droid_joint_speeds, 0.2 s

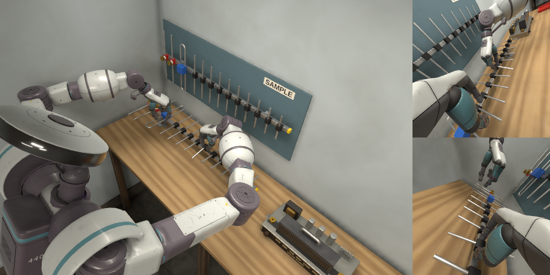R joints 97 10 -81 63 101 -57 -45, 798 192 105, -2 6 -100, 4 100 6, 6, tips 23 40 153, 24 77 155, 9 56 78. L joints 78 74 -54 100 93 -57 -21, 700 441 197, 1 1 -100, -77 64 0, 19, tips 21 -31 153, 23 -85 155, 9 -54 93. Torso joints 474. Base. Camera 10 -599 1211, 51 52 -68, 74 -68 4

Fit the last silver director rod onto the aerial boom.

[0.03, -0.25, 0.04, -0.63, 0.44, -0.43, -0.20, 1.00, 0.000, 0.000, 0.000, 0.000, 0.000, 0.000, 0.000, 0.000, 0.000, -0.01, 0.00, 0.00, 0.00, 0.00, 0.01, 0.00, 0.84, 0.000, 0.000, 0.000, 0.000, 0.000, 0.000, 0.000, 0.000, 0.000, 0.002, 0.000, 0.000, 0.00]
